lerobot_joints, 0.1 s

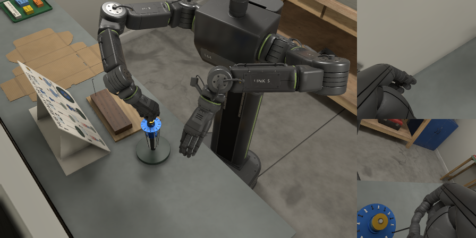R joints 106 30 -106 85 135 -72 -72, 496 -59 243, 4 -7 -100, -46 88 -7, 0, tips 15 33 90, 17 42 91, 5 37 54, -9 36 48, -18 35 44. L joints 130 43 -116 107 85 -67 64, 546 159 346, 0 0 -100, -100 0 0, 81, tips 13 10 103, 18 -89 104, 3 -90 105, -11 -90 102, -24 -88 86. Torso joints 784. Base. Camera 1061 493 1155, -52 -39 -76, -60 80 0
{"right_j1.pos": 105.7, "right_j2.pos": 30.0, "right_j3.pos": -105.7, "right_j4.pos": 84.8, "right_j5.pos": 135.4, "right_j6.pos": -71.5, "right_j7.pos": -72.4, "right_grip.pos": 0, "right_thumb_x.pos": 14.6, "right_thumb_y.pos": 32.6, "right_thumb_z.pos": 90.3, "right_index_x.pos": 16.8, "right_index_y.pos": 41.9, "right_index_z.pos": 91.3, "right_middle_x.pos": 5.3, "right_middle_y.pos": 37.4, "right_middle_z.pos": 53.6, "right_ring_x.pos": -8.8, "right_ring_y.pos": 35.7, "right_ring_z.pos": 48.3, "right_little_x.pos": -17.9, "right_little_y.pos": 34.9, "right_little_z.pos": 43.9, "left_j1.pos": 130.5, "left_j2.pos": 42.9, "left_j3.pos": -115.6, "left_j4.pos": 107.0, "left_j5.pos": 85.4, "left_j6.pos": -67.1, "left_j7.pos": 64.4, "left_grip.pos": 100, "left_thumb_x.pos": 12.6, "left_thumb_y.pos": 10.3, "left_thumb_z.pos": 103.3, "left_index_x.pos": 17.7, "left_index_y.pos": -89.0, "left_index_z.pos": 104.3, "left_middle_x.pos": 3.3, "left_middle_y.pos": -89.5, "left_middle_z.pos": 105.2, "left_ring_x.pos": -10.5, "left_ring_y.pos": -90.1, "left_ring_z.pos": 102.1, "left_little_x.pos": -23.7, "left_little_y.pos": -87.9, "left_little_z.pos": 85.7, "t1.pos": 783.9, "forward.pos": 0.0, "left.pos": 0.0, "turn_left.pos": 0.0}

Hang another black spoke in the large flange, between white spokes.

{"right_j1.pos": 101.9, "right_j2.pos": 27.3, "right_j3.pos": -108.4, "right_j4.pos": 85.2, "right_j5.pos": 130.1, "right_j6.pos": -68.9, "right_j7.pos": -75.9, "right_grip.pos": 0, "right_thumb_x.pos": 17.6, "right_thumb_y.pos": 45.6, "right_thumb_z.pos": 82.3, "right_index_x.pos": 18.8, "right_index_y.pos": 31.9, "right_index_z.pos": 84.3, "right_middle_x.pos": 5.2, "right_middle_y.pos": 37.6, "right_middle_z.pos": 53.2, "right_ring_x.pos": -9.1, "right_ring_y.pos": 36.5, "right_ring_z.pos": 47.6, "right_little_x.pos": -18.1, "right_little_y.pos": 34.9, "right_little_z.pos": 43.2, "left_j1.pos": 130.5, "left_j2.pos": 42.9, "left_j3.pos": -115.6, "left_j4.pos": 107.0, "left_j5.pos": 85.5, "left_j6.pos": -67.2, "left_j7.pos": 64.4, "left_grip.pos": 100, "left_thumb_x.pos": 12.6, "left_thumb_y.pos": 10.3, "left_thumb_z.pos": 103.3, "left_index_x.pos": 17.7, "left_index_y.pos": -89.0, "left_index_z.pos": 104.3, "left_middle_x.pos": 3.3, "left_middle_y.pos": -89.5, "left_middle_z.pos": 105.2, "left_ring_x.pos": -10.5, "left_ring_y.pos": -90.1, "left_ring_z.pos": 102.1, "left_little_x.pos": -23.7, "left_little_y.pos": -87.9, "left_little_z.pos": 85.7, "t1.pos": 783.6, "forward.pos": 0.0, "left.pos": 0.0, "turn_left.pos": 0.0}
